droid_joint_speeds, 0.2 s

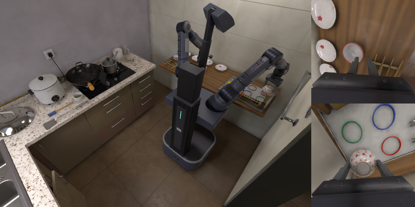R joints 7 39 -17 78 -10 58 6, 526 -383 821, 0 0 -100, 36 93 0, 81. L joints 6 21 6 118 -43 35 127, 438 237 831, 22 2 -97, -97 -9 -22, 26. Torso joints 422. Base. Camera -914 -439 1782, 49 50 -72, 69 -73 -3

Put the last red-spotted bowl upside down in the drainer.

[0.03, 0.08, 0.00, 0.05, 0.01, -0.14, 0.00, 0.33, -0.01, 0.00, -0.02, 0.01, -0.02, -0.01, 0.01, 0.76, 0.002, 0.000, 0.000, 0.00]
